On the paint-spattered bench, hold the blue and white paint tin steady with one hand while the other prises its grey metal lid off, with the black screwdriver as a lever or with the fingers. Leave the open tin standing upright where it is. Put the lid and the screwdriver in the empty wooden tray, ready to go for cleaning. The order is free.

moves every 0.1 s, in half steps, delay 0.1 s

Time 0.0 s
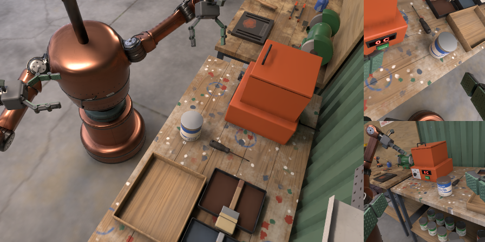C556 R394691410596507526526494404138e302768401 L537696485510573433407482467138e518717581

hold
R508502501500502503500 L499506496499502498500
R524508502499502506500 L501516484498504497500
R551516503498506511500 L501532467494508495500
R580526504496508515500 L503550449490514493500
R607534505495512521500 L501570430487518489500
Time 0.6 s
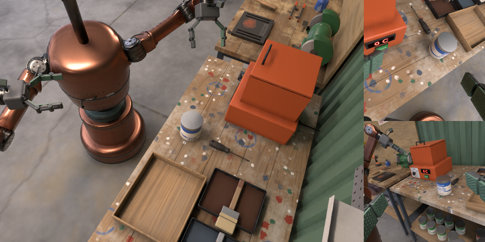C556 R397692410596509525525495403138e303767400 L537698483510572432407483469138e517718581

R626542508496514525500 L501586416483522487500
R639546508495516528500 L495598407481526487500e499544516
R646550508497516530500e568426471 L491604405479526488500e501548514
R649550509498518531500e582422473 L484608406479528488500e500548510
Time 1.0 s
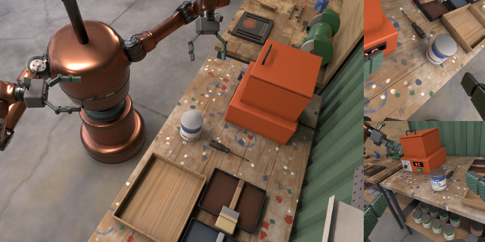C556 R411697411596519520521495402138e308759397 L538707473507568427404486477138e517722584

R650550510498518531500 L478612408479526488500e501546509
R650550510498518531500 L472614409477526489500e502544506
R650550510498518531500 L465614414479526491500e506542501
R650550510499516530500 L460614418479526491500e508540497
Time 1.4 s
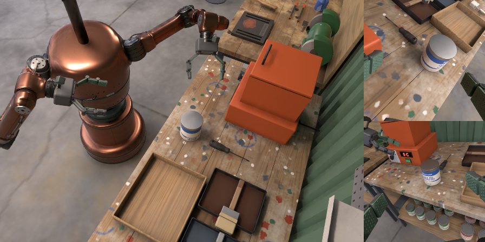C556 R434704412593534511513496401138e321748393 L536724459501560420401491492138e517729585

R652550509499516530500 L456614421480526492500e511538492
R651550507499516530500 L453610428480524492500e512536486
R649550509501518532500 L455602434481522494500e516538481
R650550510501518532500 L461586446485518496500
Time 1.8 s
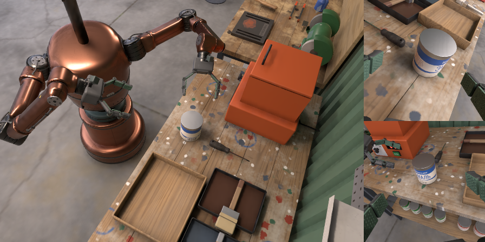C556 R459713414586551503505498400138e339736393 L530743445491551414400497508138e519734584

R650550510502518530490 L468568459488514497500
R650550510502516530500 L477546472
R650550510502516530500
R649550511504516529500 L494512492497502500500
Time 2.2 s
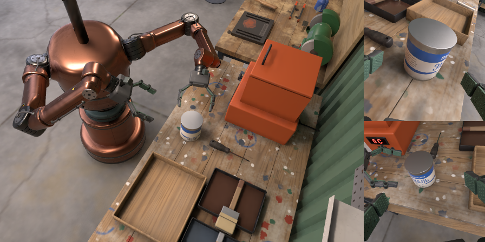C556 R481720415577564497497499400131e360725398 L525754438485545412401499516138e521738581

R650548510504516529500
R646548511504516529500
R636546511504516526500
R616540510504514522500 L498498501
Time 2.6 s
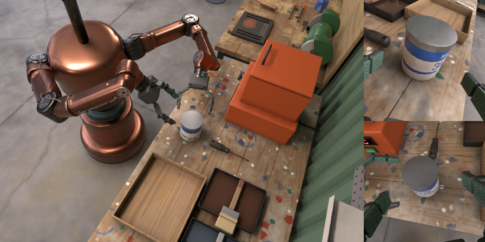C556 R503727417565576493490500401128e383717411 L524756437484544412401500517138e521739581

R590530509502512516500
R561522506501508512500
hold
hold
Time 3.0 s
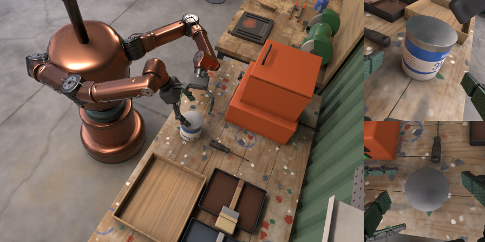C556 R519732418556582491484500401128e402711430 L524756437484544411401500517138e521739581

hold
hold
hold
hold
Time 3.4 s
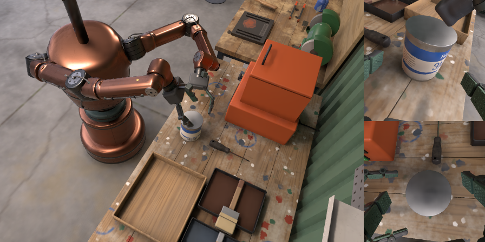C556 R521733418555583491483500401128e404711434 L524756437484544411402500517138e521739581

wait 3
R498498501 L498498501
hold
hold
L496504488
R497500500 L493512473
R497510500 L490524448
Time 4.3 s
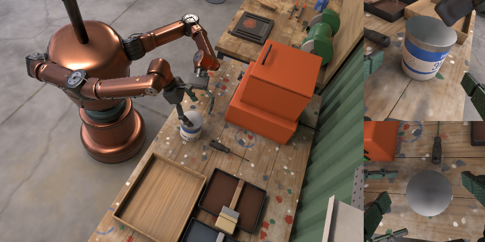C556 R521733419555583491483500401128e404711433 L524756437484544411401500517138e521739581

R497522500 L487534431
R500534500 L486538422
R500540500 L487538423500500500460e536444430
R501542502 L488532435500500500460e528444433
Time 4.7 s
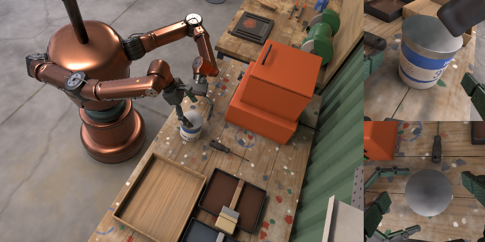C556 R521736418555583490483500401128e404712432 L522760428484544412402500518138e526734573

R500544503 L488526449500500500460e520450446
R498542501 L493518466499498498460
R498540501500500500460 L496510481499498498461
R498528501 L497504492
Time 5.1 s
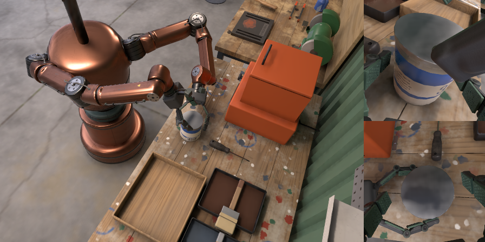C556 R521741419555583490483500401128e403717429 L521764420484544412402499518118e530727565

L497502500
hold
hold
hold
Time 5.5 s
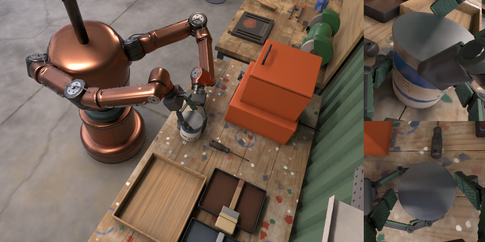C556 R521746419555583490483500402105e402719427 L521765418484544411402500517099e530726564

hold
R501500502503500500500 L497506500
R501496502504500499500 L499508498
R500492500509500499500
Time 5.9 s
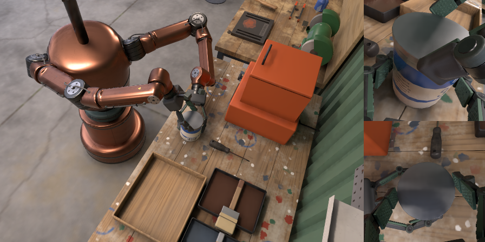C556 R521746418555583490483500402102e402719427 L521765418484544411402500517098e530726564

R500488500512500496500
R500482500516500496500
R500476500519500496500
R500466503
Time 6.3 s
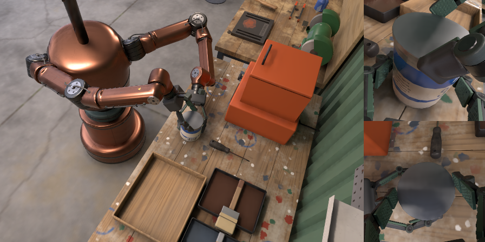C556 R521745418555583491483501402102e402719428 L521765418484544411402500517098e530726563

R499468498510500497500
R500464500502500499500 L498508501
R500460500496500501500
R500464500493500500500
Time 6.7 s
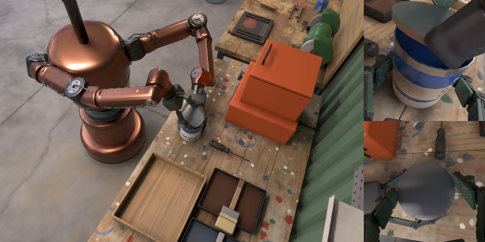C556 R521740419557582498483509402102e403717429 L521765418485543411401500517098e530726564

R500472500491500501500 L498508501502500499540
R500480500
hold
hold
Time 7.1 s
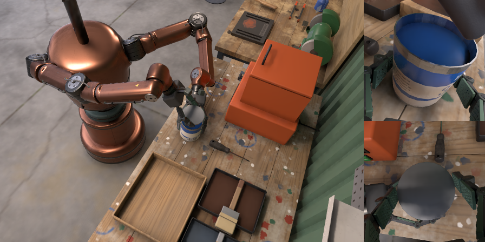C556 R521736418556583495483506402102e404713431 L521766418485544412401500517106e530726563

R498496501
L499498498
hold
hold
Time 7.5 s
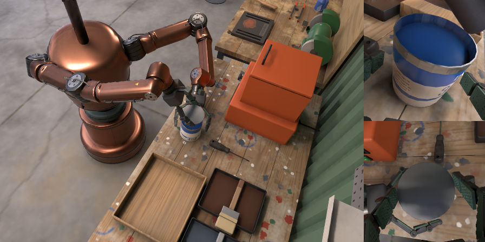C556 R521735418556583495483505402102e404713432 L521766418485544412401500517138e530726563

hold
hold
R491498487500502500500 L500486507504500499500
R482494471497506500500 L501468514509498499500
R465492444496512501500 L503442525518494497500
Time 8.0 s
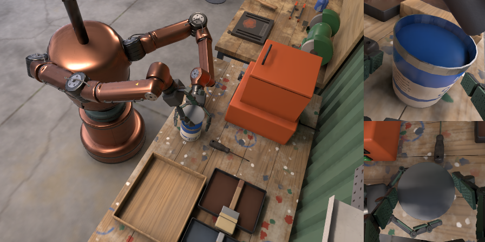C556 R521735418556583495483505402102e404713432 L521766418485544412401500517138e530726563

R450490420493516500500 L506420535525488497500
R438494397493520500500 L512404538532482497500
R428500379494524499500 L521398536536474496500
R424510370494526499500 L531410519536466496500
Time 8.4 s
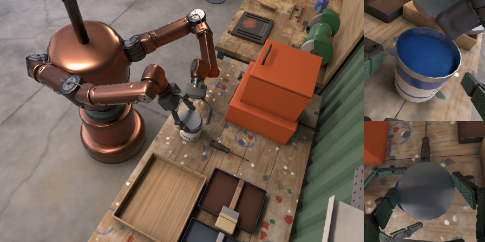C556 R515734409555582488476502403102e399712426 L521756422488553416401499513138e529721565

R421518367496528498500 L540428504535460497500
R421526367496528498500e437526440 L546450485532456499500
R421530367498528497500 L548468471526452501500
R421530367499526498500 L548480461524452502500
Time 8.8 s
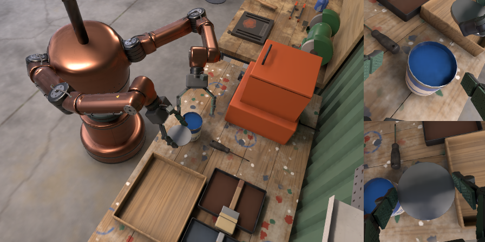C556 R504736389554581479463500407102e389714416 L526744424503567426400500496138e530716559

R421532367499526498500 L547486456521450502500
R421530367499526498500 L546488455520450503500
R423532368498528497500 L546490455519450506500
R421532367498528497500 L546490455519450506500
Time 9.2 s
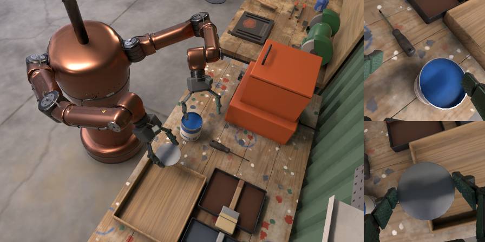C556 R493741369552581471451500413102e381718409 L534742419518576437404499471138e534712544

R421534367496528498500 L546490455517452507500e500474387
R423542373496526498500 L546488455517452507500e494472389
R428552382497524500500 L546490455517452510460
R441572404499520498500 L544496456517450510460
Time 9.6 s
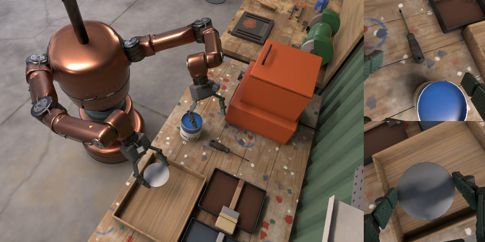C556 R482746349548580463439500421102e374721405 L541741412529582451414499448138e534709527

R456592428499516498500 L544506456515450511460
R475602459 L543524457515450511460
R488602479 L544540458514452512460
R494584492 L541556461512454513460
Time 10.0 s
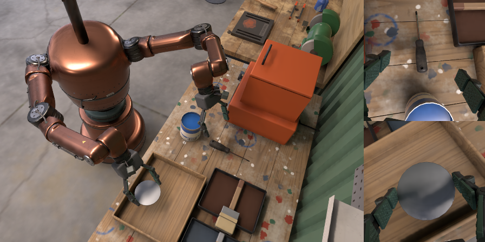C556 R475758336545579458432500427102e370728401 L548741405534588466430499428115e532706511

R497564500500500500522 L539566465511460512460
R498540501 L532562469507466510465
L524552478505474506500
L515532487
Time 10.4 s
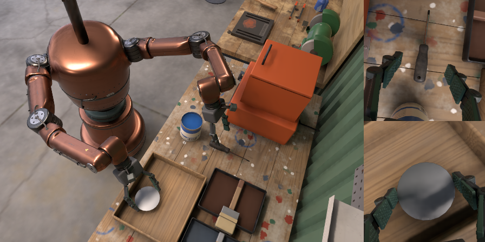C556 R474769335545579458432500427106e367734400 L554750400534592480448500415078e530707498

L506516495501492502500
hold
L500500500
hold
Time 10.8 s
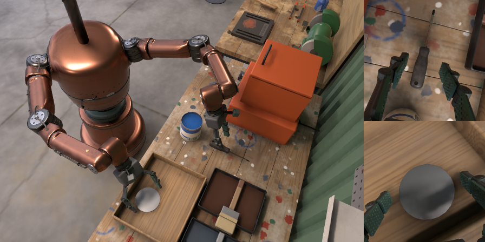C556 R474770335545579458432500427124e367734400 L556754398533593483454500411062e529709494

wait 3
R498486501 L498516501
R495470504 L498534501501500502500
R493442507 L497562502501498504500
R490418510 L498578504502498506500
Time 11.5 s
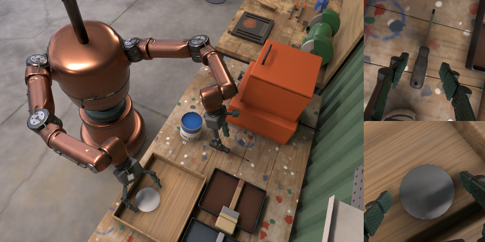C556 R474769335545579458432500427124e367734400 L556756398533593483454500411062e529709494

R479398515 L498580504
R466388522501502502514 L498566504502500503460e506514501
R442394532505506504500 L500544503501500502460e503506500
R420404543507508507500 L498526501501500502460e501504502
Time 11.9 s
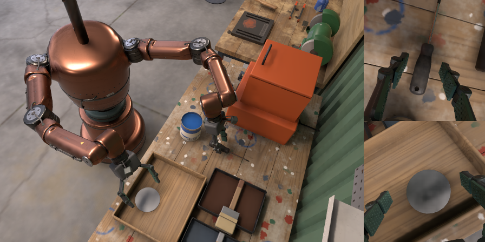C556 R472756337545579458431500427124e366727400 L556767398531594484455500411062e531713495

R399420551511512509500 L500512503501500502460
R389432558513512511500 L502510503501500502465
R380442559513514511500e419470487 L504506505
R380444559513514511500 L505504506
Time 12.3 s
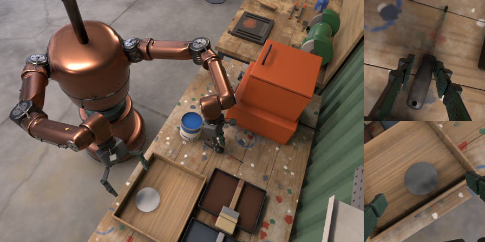C556 R459743343540582459428500431138e356719398 L555769397530594484454499411035e531713495

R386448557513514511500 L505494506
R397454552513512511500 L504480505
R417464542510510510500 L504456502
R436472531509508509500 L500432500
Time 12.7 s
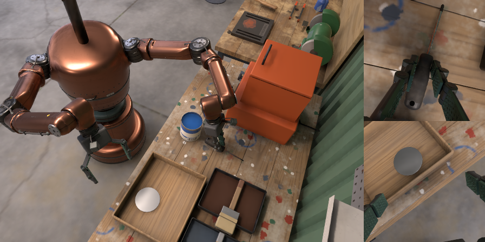C556 R442735352533586461423501436138e344716397 L556769398530594484454500411027e531713495

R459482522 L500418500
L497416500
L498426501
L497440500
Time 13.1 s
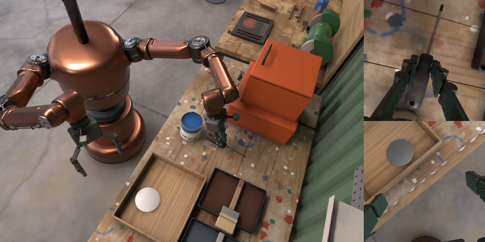C556 R434732355529588463421500438138e340713397 L556759398530594485455500411027e530710494

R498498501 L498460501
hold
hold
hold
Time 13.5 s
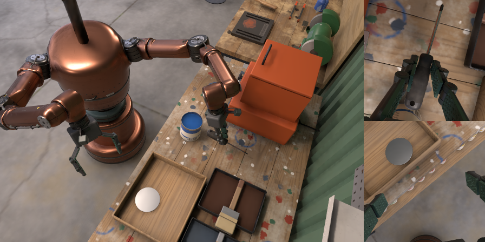C556 R434732356529588463421500439138e340713397 L556752398530594485454500411027e528708493

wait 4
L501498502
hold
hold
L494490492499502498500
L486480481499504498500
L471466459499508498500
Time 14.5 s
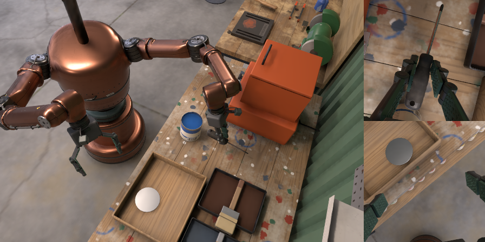C556 R434732356529588463421500439138e340713397 L556751398530594485454500411027e528708493

L455456441500512500500
L432454426502518499500
L413456417500520500500
L393470417499522498500
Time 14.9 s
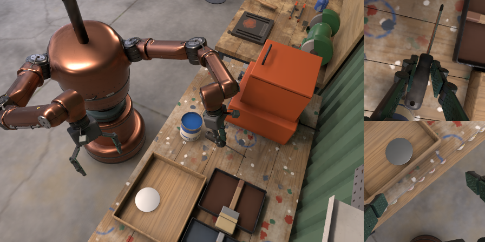C556 R434732356529588463421500439138e340713397 L551746391529594483450500413027e524706486

L381484420499522498500
L373496426499522498500
L369504431500522500500
L368508433500522500500
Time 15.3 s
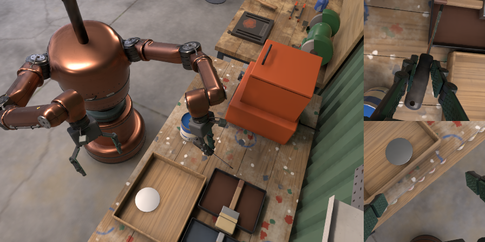C556 R434732356529588463421500439138e340713397 L537743380528594480442500419027e517704475

L366510434498522501500e450494445
L366510434498522501500
L367512435498522501500
L371520437500522500500
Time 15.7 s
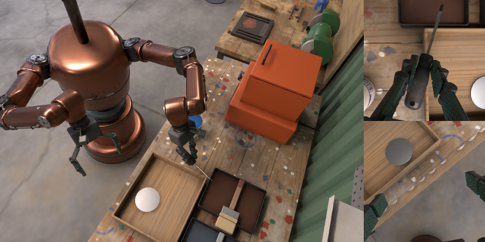C556 R434732355529588463421500439138e340713397 L516744368525594477432500427027e510704467

L382536442500520500500
L407562456500516500500
L436586470
L464596484
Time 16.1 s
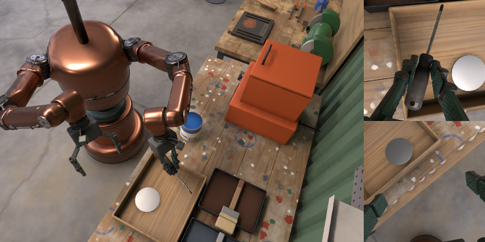C556 R434732355529588463421500439138e340713397 L498749359523594475425501434027e502705458

L485594493
L493578497
L498560501498500501529
L500536503
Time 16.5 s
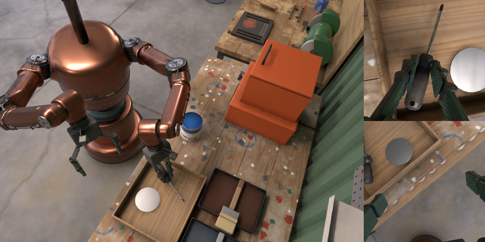C556 R434732355529588463421500439138e340713397 L493763356522594474423500436027e503711456

hold
hold
L500502500
hold
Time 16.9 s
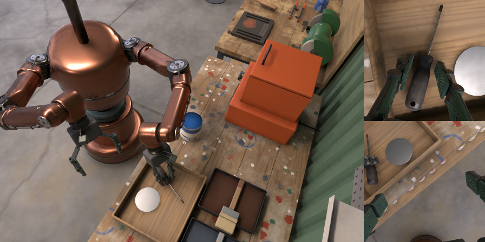C556 R434732355529588463421500439138e340713397 L493767357522594473423500436048e505713457

hold
hold
hold
L498484504
L496466505
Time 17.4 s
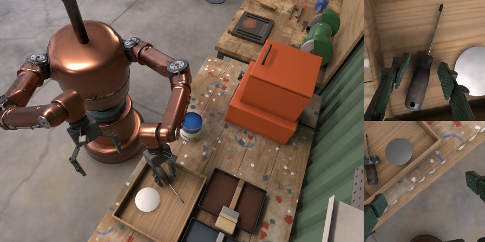C556 R434732355529588463421500439138e340713397 L493768356522594474423500436056e505713457

L495438506
L493412510
L488392514499500498500
L484380519496500495540
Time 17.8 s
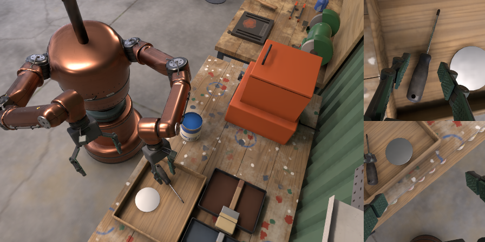C556 R434732355529588463421500439138e340713397 L493759357522594473423500436056e504710457

L480378524494502495540
L480384527493500493540
L483404524493500493540
L486426518494500495540
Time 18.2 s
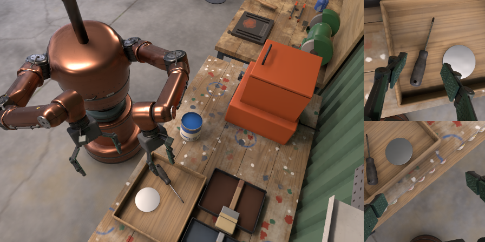C556 R434732356529588463421500439138e340713397 L490742361524592471423500436072e502702459

L491452511498500497540
L495474506499500498540
L498488504500500500540
L498496501500500500535
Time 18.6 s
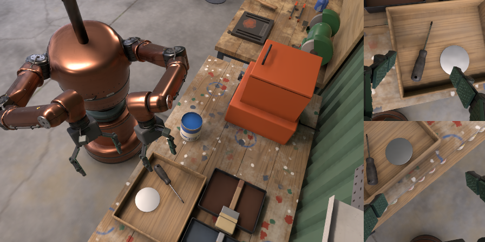C556 R434732355529588463421500439138e340713397 L489734362526591469423500436107e501698461

L498498501
hold
hold
hold
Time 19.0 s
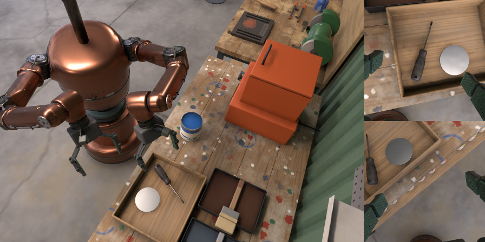C556 R434732355529588463421500439138e340713397 L488734362526591469423500436138e501698461

hold
hold
hold
hold
hold
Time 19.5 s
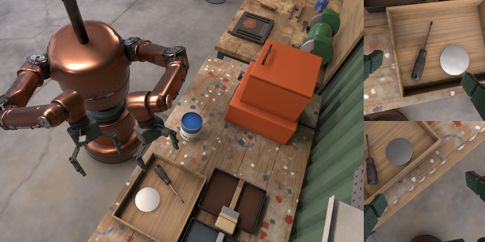C556 R434732355529588463421500439138e340713397 L488734362526591469423500436138e501698461

hold
hold
hold
hold
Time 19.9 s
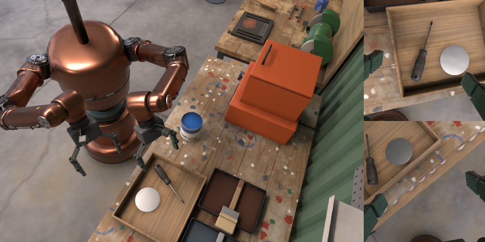C556 R434732355529588463421500439138e340713397 L488734362526591469423500436138e501698461

hold
hold
hold
hold
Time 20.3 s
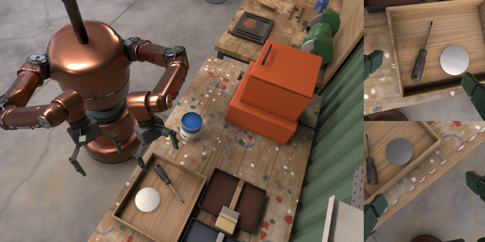C556 R434732355529588463421500439138e340713397 L488734362526591469423500436138e501698461

done
